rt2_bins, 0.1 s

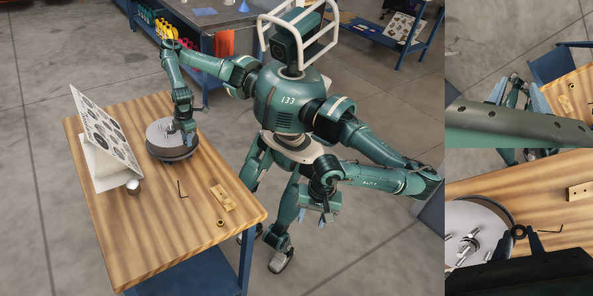R 364 -221 142, -1 1 -100, 26 97 1, 33. L 384 359 206, 0 -1 -100, 50 -87 0, 46. Base. Camera 934 547 947, -53 -53 -67, -71 70 1

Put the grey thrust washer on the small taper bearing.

0 125 110 133 128 127 127 254 128 128 128 128 128 128 147 128 128 128
